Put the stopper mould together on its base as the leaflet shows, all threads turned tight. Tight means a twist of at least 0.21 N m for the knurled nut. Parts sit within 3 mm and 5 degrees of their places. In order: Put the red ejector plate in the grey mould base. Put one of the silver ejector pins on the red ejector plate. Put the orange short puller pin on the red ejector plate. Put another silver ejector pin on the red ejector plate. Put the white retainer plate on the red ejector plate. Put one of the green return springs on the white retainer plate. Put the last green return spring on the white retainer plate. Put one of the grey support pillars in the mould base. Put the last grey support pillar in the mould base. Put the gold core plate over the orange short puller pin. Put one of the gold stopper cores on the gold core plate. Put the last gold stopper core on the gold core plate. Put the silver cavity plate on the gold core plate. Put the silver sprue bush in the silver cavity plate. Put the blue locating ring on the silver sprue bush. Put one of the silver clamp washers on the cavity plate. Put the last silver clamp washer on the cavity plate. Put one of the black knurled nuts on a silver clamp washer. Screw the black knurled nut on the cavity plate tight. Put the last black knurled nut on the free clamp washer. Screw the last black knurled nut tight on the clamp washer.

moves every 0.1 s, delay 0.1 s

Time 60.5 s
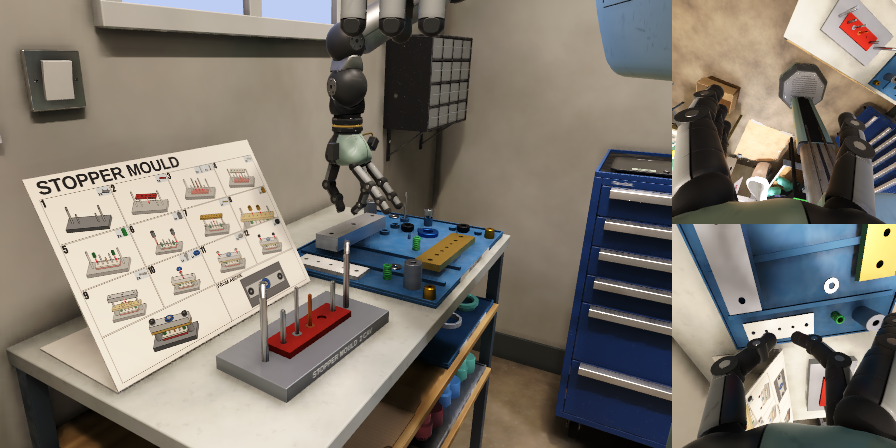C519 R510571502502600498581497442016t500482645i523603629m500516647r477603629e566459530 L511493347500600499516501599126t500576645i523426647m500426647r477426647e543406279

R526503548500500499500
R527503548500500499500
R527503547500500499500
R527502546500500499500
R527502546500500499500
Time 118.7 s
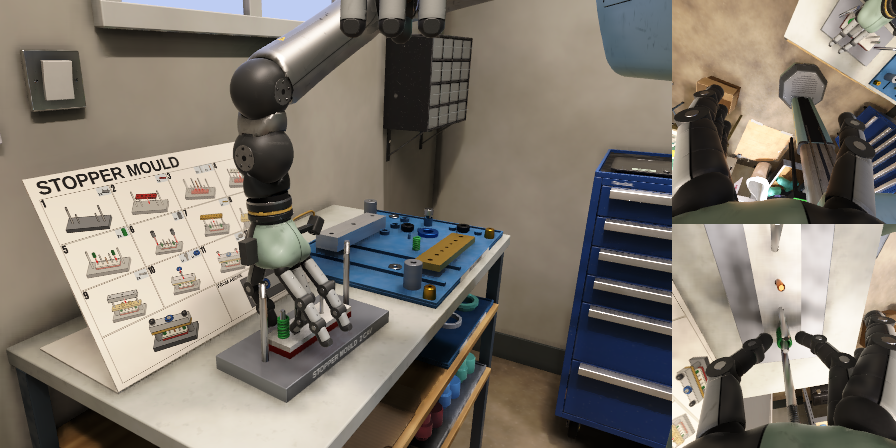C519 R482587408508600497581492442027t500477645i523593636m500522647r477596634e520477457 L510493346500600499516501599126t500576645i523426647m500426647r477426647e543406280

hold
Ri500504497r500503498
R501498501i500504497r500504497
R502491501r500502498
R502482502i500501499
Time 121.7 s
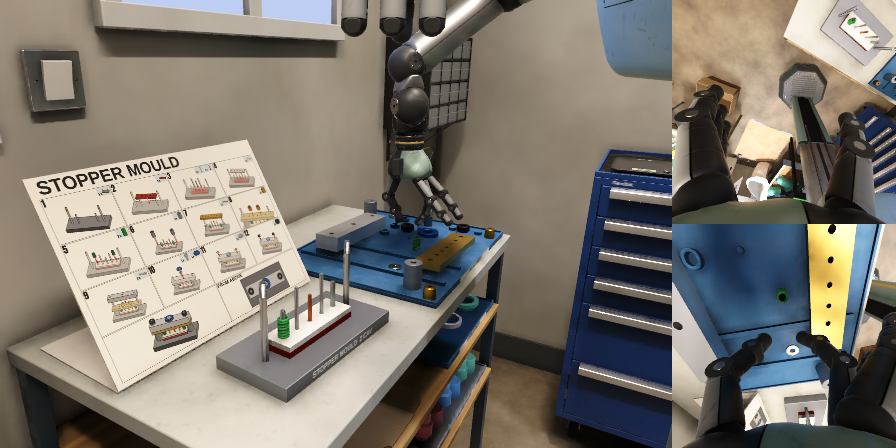C519 R544582512505600497581494442028t500477645i523602629m500522647r477601631e594463538 L511493347500600499516501599126t500576645i523426647m500426647r477426647e543407280

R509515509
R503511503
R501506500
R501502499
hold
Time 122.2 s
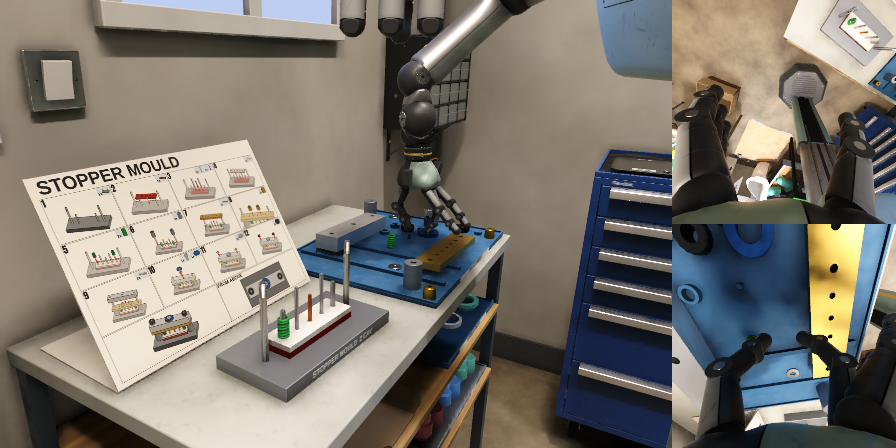C519 R547588516505600497581494442028t500477645i523602629m500522647r477601631e594465538 L510493347500600499516501599126t500576645i523426647m500426647r477426647e543406280

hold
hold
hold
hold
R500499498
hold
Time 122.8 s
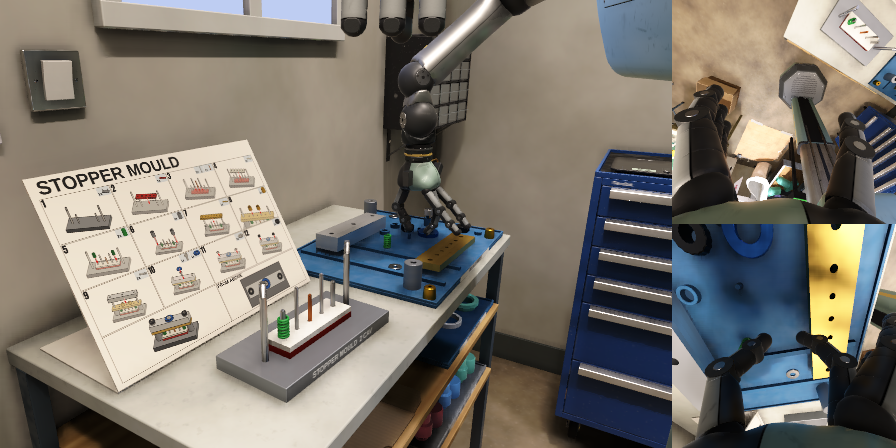C519 R547588516505600497581494442028t500477645i523602629m500522647r477601631e594465538 L510493347500600499516501599126t500576645i523426647m500426647r477426647e543406280

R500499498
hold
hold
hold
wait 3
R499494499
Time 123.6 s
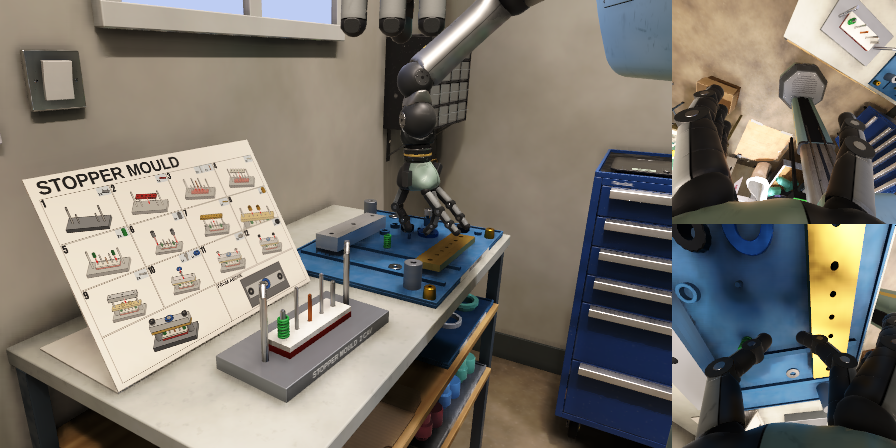C519 R547588515505600497581494442028t500477645i523602629m500522647r477601631e594465538 L511493347500600499516501599126t500576645i523426647m500426647r477426647e543406280

R495489500
R487492501
R478498501
R474502501
R475504502499500500500
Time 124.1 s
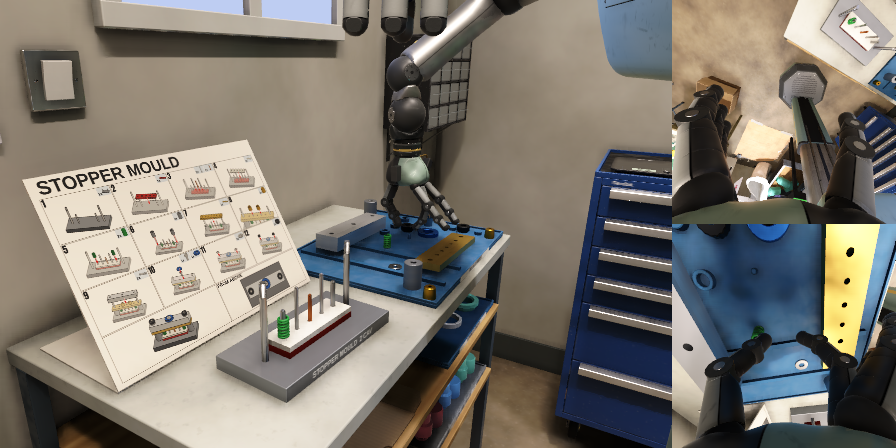C519 R538586516505600497581494442028t500477645i523602629m500522647r477601631e587465537 L511493347500600499516501599126t500576645i523426647m500426647r477426647e543406280

R481503502
R488502501500500500500
R494501500
R497500499
hold
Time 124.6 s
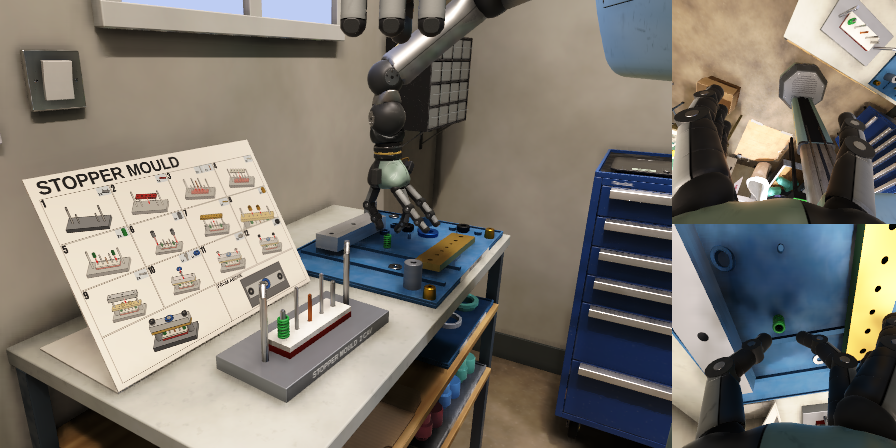C519 R531587517506600496581493442028t500477645i523602629m500522647r477601631e581466535 L511493347500600499516501599126t500576645i523426647m500426647r477426647e543406280

hold
hold
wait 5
R501499500
hold
hold
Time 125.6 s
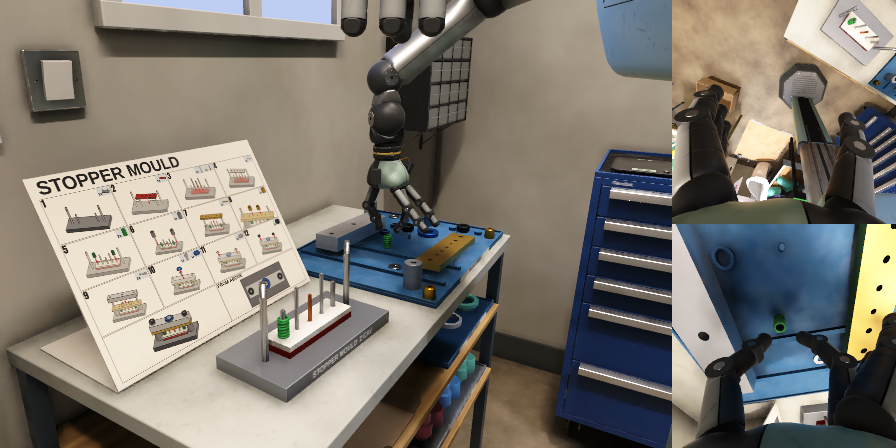C519 R531587517506600496581493442028t500477645i523602629m500522647r477601631e581466535 L511493347500600499516501599126t500576645i523426647m500426647r477426647e543406280

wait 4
R501505502
R502511504
R501514503
R501514500
R501510499500500500500
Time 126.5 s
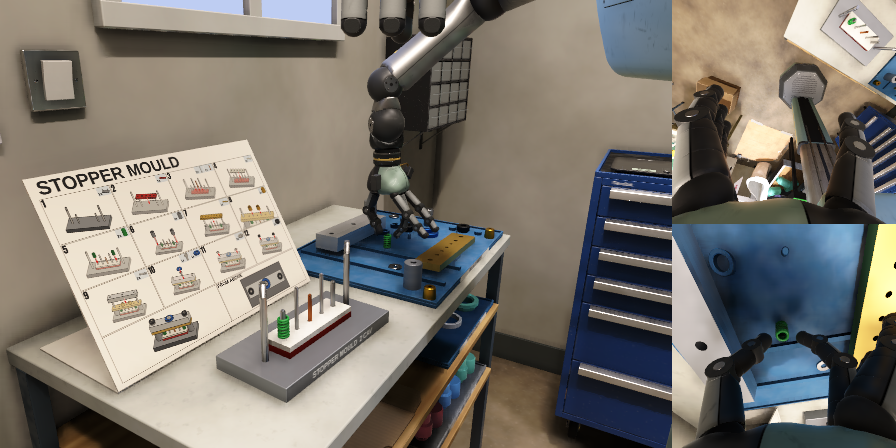C519 R531593519506600496581493442028t500477645i523602629m500522647r477601631e579469534 L511493347500600499516501599126t500576645i523426647m500426647r477426647e543406280

R501505499
hold
hold
hold
Rt500504500m500496500r500502498
Rt500505500m500495500
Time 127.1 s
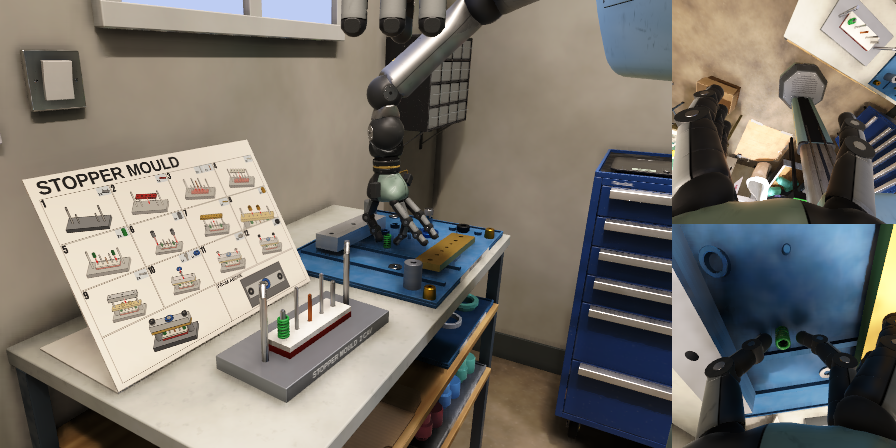C519 R531595519506600496581493442028t500477645i523602629m500522647r477601631e578470534 L511493347500600499516501599126t500576645i523426647m500426647r477426647e543406280

Rt500505500m500495500
Rt500505500m500494500
Rt500505500m500494500
Rt500505500m500494500
Rt500502499m500496498
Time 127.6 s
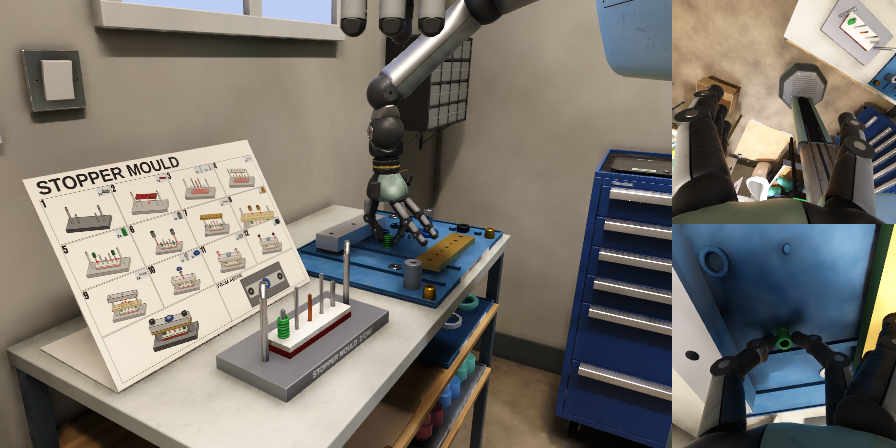C519 R531595519506600496581493442015t500483645i523602629m500515647r477600632e578470534 L510493347500600499516501599126t500576645i523426647m500426647r477426647e543406280

Rt500505498i500496503m500491496r500499500
Ri500494505r500496503
Rt500507498i500494505m500491497r500495504
Ri500494505r500497502
Ri500494505r500499501
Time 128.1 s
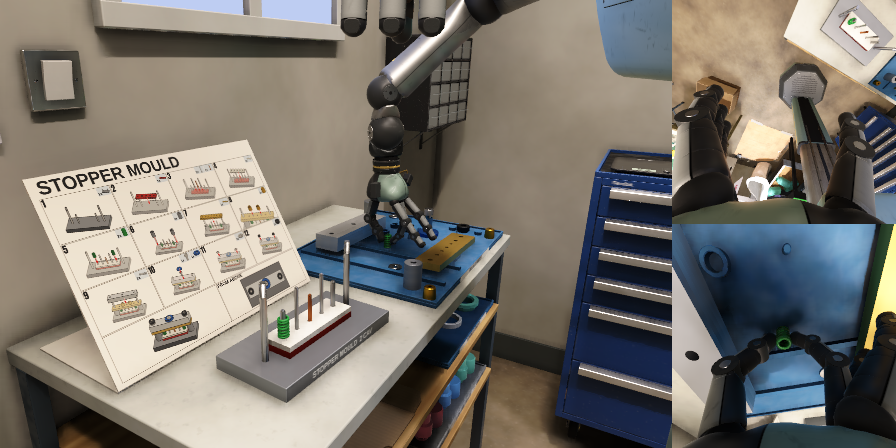C519 R531595519506600496581493442013t500483645i523597634m500514647r477593638e578470534 L510493347500600499516501599126t500576645i523426647m500426647r477426647e543406280

Ri500493504
R501495500i500493504r500501499
R501489500i500493504
R499479497
R496469492i500495503r500497501
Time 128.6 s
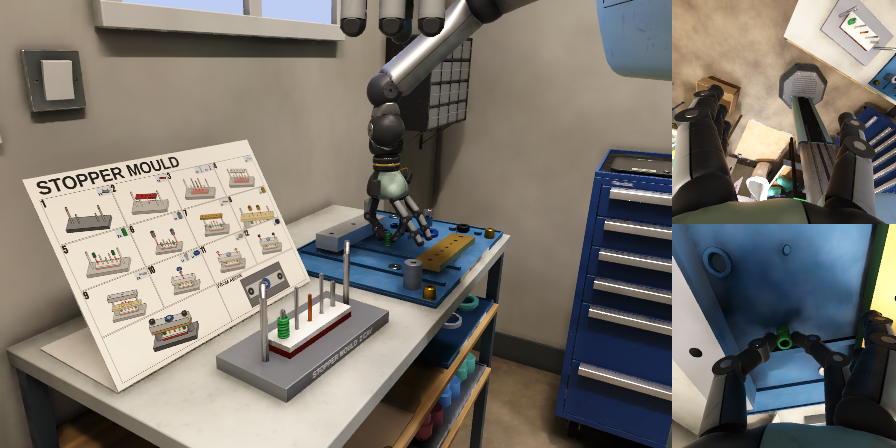C519 R531592519506600496581493442013t500484645i523587640m500514647r477591639e580468535 L510493347500600499516501599126t500576645i523426647m500426647r477426647e543406280

R488466483501500500500r500496502e496487500
R480471472501500501500r500495503e481490495
R474477464r500494503
R471481460501500501500
R472484458
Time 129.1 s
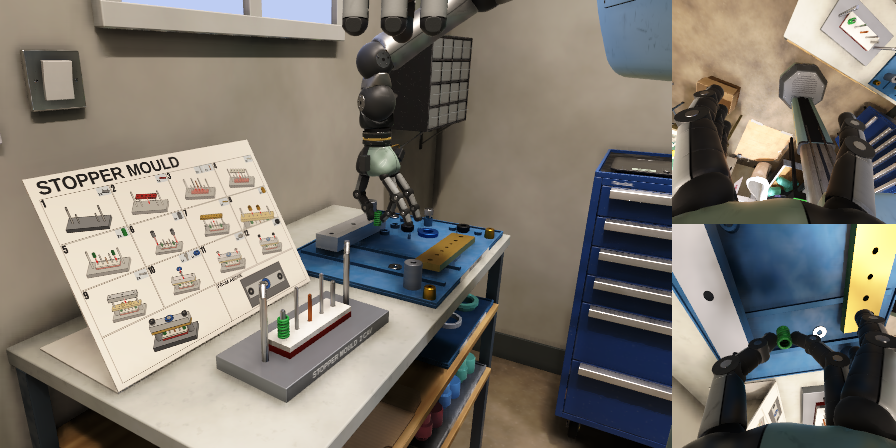C519 R521577506504600497581495442013t500484645i523583643m500514647r477584642e572463532 L511493347500600499516501599126t500576645i523426647m500426647r477426647e543406280

R473485457501500501500
R475485456
R478485455500499501500e464495478
R479484454
R481484453500500501500
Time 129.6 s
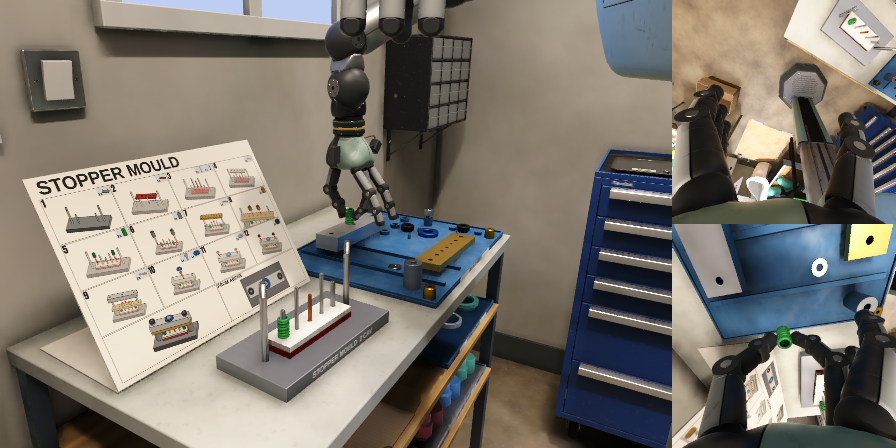C519 R506569482502600499582497442013t500484645i523583643m500514647r477582643e553461522 L510493347500600499516501599126t500576645i523426647m500426647r477426647e543406280

R485485452
R489485451
R494484450499500499500
R499484450e473494470 Le499500501
R502489450499500498500
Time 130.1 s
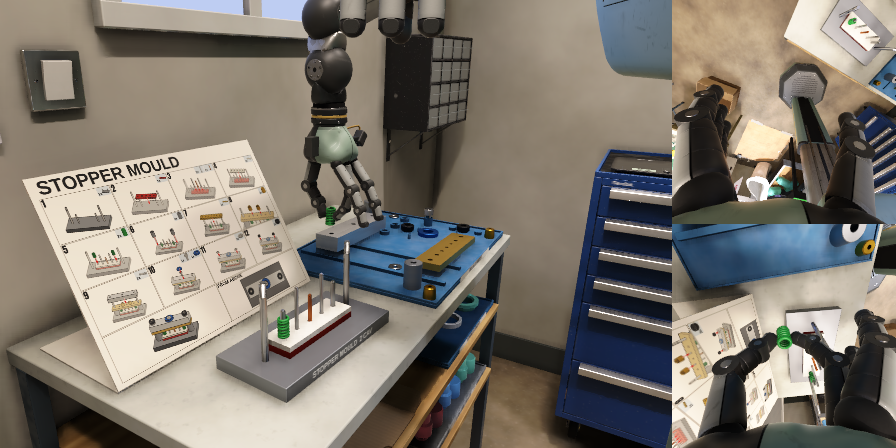C519 R499561455502600498581497442013t500484645i523583643m500514647r477582643e537459507 L510493346500600499516501599126t500576645i523426647m500426647r477426647e543406280

R505496449e474496465
R504507456499499499500e477498466
R503521468499499499500e483508471
R502526482
R502523493
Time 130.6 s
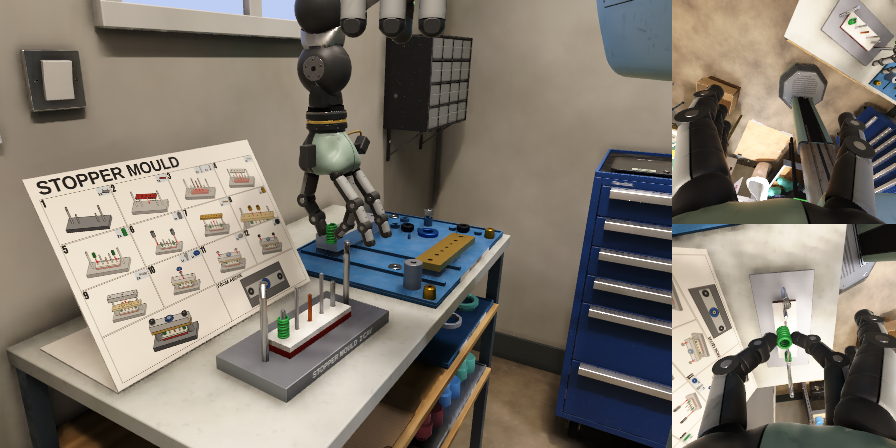C519 R500565433505600498582494443013t500484645i523583643m500514647r477582643e527462492 L510493346500600499516501599126t500576645i523426647m500426647r477426647e543406280

R502516499
R502510501
R501504501
hold
hold
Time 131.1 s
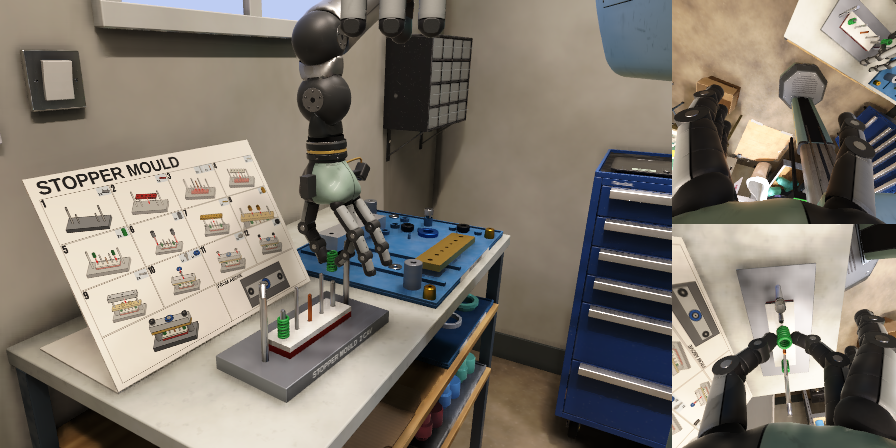C519 R500572432505600497582494443013t500484645i523583643m500514647r477582643e527465491 L510493346500600499516501599126t500576645i523426647m500426647r477426647e543406279

hold
hold
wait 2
R502500501
R502500502
hold
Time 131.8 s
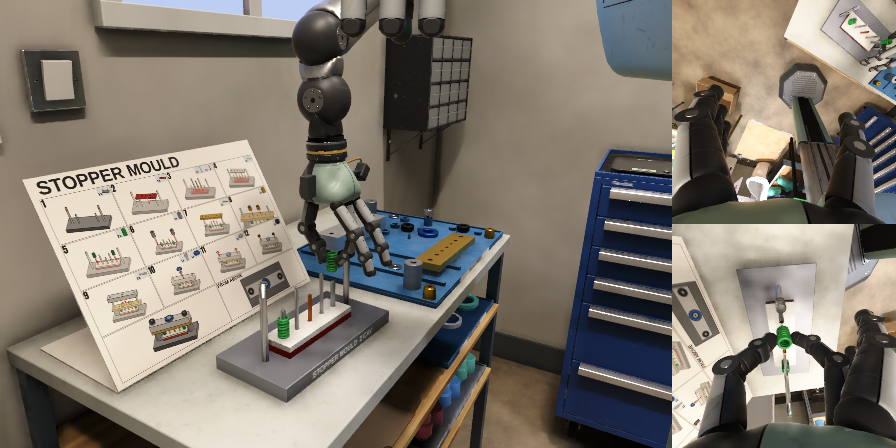C519 R500572432505600497582494443013t500484645i523583643m500514647r477582643e527465491 L510493346500600499516501599126t500576645i523426647m500426647r477426647e543406280

hold
hold
R501499500
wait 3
R502503502501501498500
R502508502501501497500
R501509502501500498500
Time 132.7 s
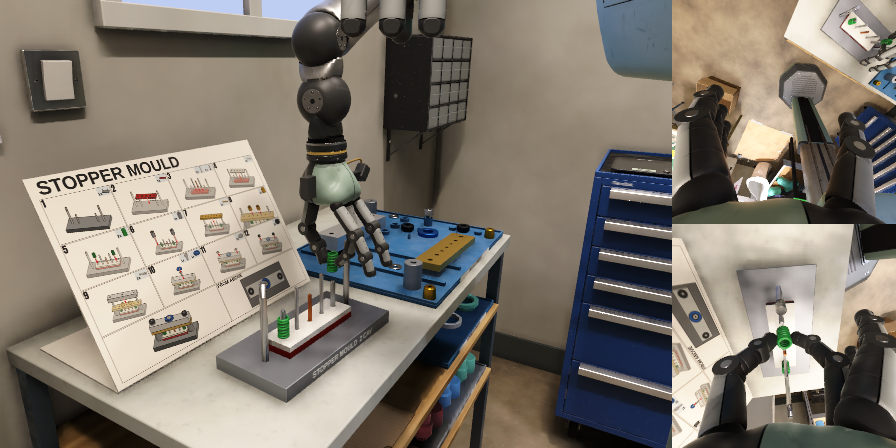C519 R500573432507600498581493442013t500484645i523583643m500514647r477582643e527466490 L510493346500600499516501599126t500576645i523426647m500426647r477426647e543406280

R501508501501500499500
R501508501
R502509501
R502514501
R501519501
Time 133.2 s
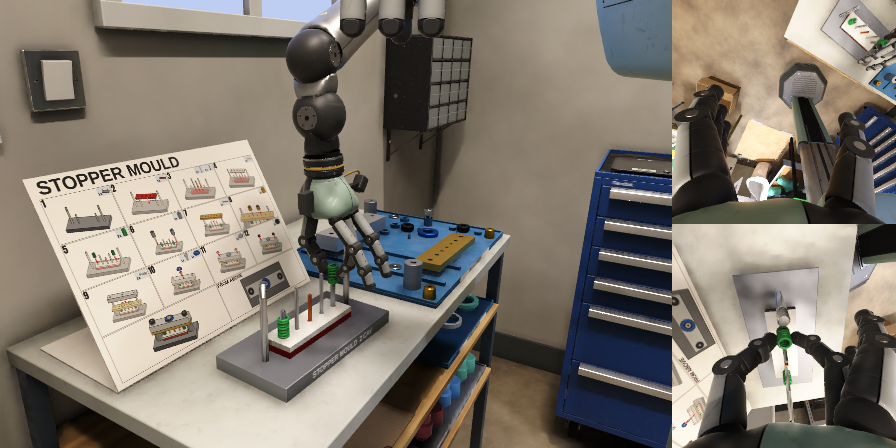C519 R500579432508600499581492442013t500484645i523583643m500514647r477582643e526470488 L510493346500600499516501599126t500576645i523426647m500426647r477426647e543406280

R501518500
R501514500
R501508501
R501504501
hold
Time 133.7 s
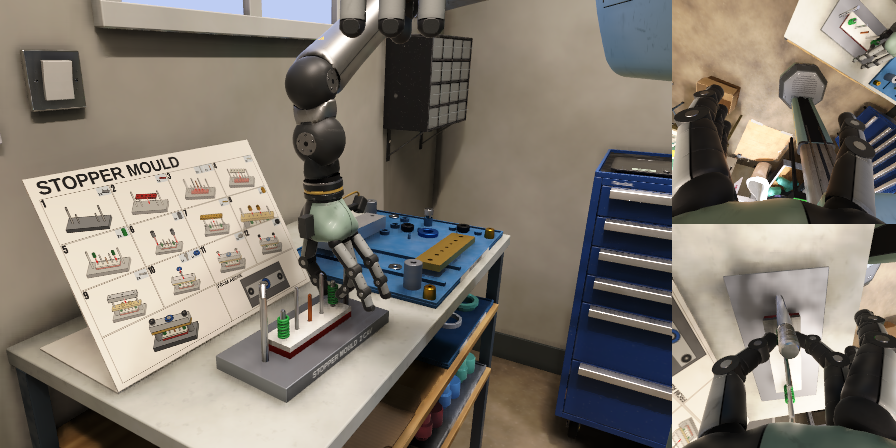C519 R500587433509600499581492442013t500484645i523583643m500514647r477582643e526474486 L510493346500600499516501599126t500576645i523426647m500426647r477426647e543406280

hold
hold
Rt500503499m500495499
Rt500499500m500499500
Rm500501500
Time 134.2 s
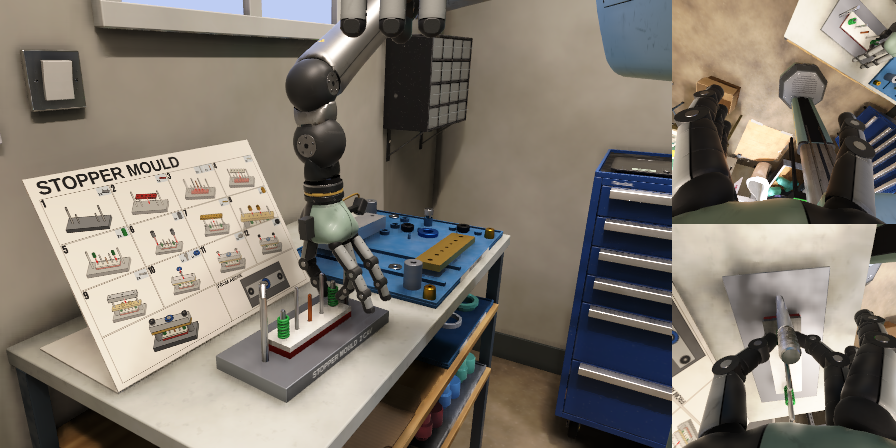C519 R500587433508600499581492442014t500484645i523583643m500515647r477582643e526474486 L510493346500600499516501599126t500576645i523426647m500426647r477426647e543406280

Rt500499500
Rt500499500
Rt500499500m500501500
Rt500495500i500501499m500505500r500501499
Rt500492499i500510494m500508499r500510494
